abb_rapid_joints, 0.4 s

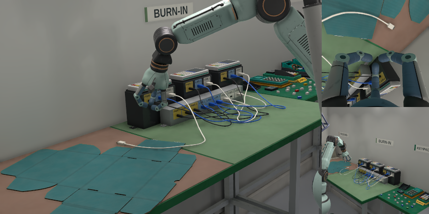R joints -42 22 80 -25 54 47, 497 355 928, 35 2 -94, 93 9 35, 16, tips 0 -16 133, 14 8 133, -14 8 133. Torso joints 110. Base. Camera -580 1333 1338, 69 -67 -27, -70 -71 -6
MoveAbsJ [-42.1,21.9,80.1,-25.5,54.2,47.2], vmax, fine, tool0;
g_MoveTo 16.4;
Set_thumb [0.0,-16.1,133.0];
Set_index [13.9,8.5,132.9];
Set_middle [-13.8,8.2,132.8];
Set_torso [109.7];
Set_base [0.0,0.0,0.0];

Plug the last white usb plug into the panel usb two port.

MoveAbsJ [-43.6,36.4,59.6,-23.2,59.8,43.3], vmax, fine, tool0;
Set_thumb [0.0,-15.4,132.2];
Set_index [13.8,8.6,132.6];
Set_middle [-13.6,8.0,132.6];
Set_base [0.2,0.0,0.0];
